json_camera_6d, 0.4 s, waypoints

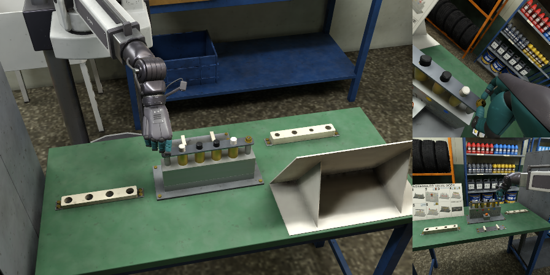R -115 38 1237, 1 74 67, 18 66 -73, 1, tips 17 32 104, 18 64 105, 7 33 70, -8 29 65, -17 31 57. Base. Camera 1014, -1 -74 -68
{"arm": {"position": [-0.115, 0.038, 1.237], "rotation": [0.983, -0.128, 0.133, 0.185, 0.659, -0.729], "gripper": 0.001, "thumb": [0.017, 0.032, 0.104], "index": [0.018, 0.064, 0.105], "middle": [0.007, 0.033, 0.070], "ring": [-0.008, 0.029, 0.065], "little": [-0.017, 0.031, 0.057]}, "base": [0.000, 0.000, 0.000]}

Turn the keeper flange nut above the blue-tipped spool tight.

{"arm": {"position": [-0.114, 0.041, 1.235], "rotation": [0.507, -0.582, 0.635, 0.862, 0.333, -0.383], "gripper": 0.003, "thumb": [0.018, 0.032, 0.104], "index": [0.018, 0.064, 0.105], "middle": [0.006, 0.035, 0.081], "ring": [-0.008, 0.029, 0.073], "little": [-0.017, 0.031, 0.064]}, "base": [0.000, 0.000, 0.000]}
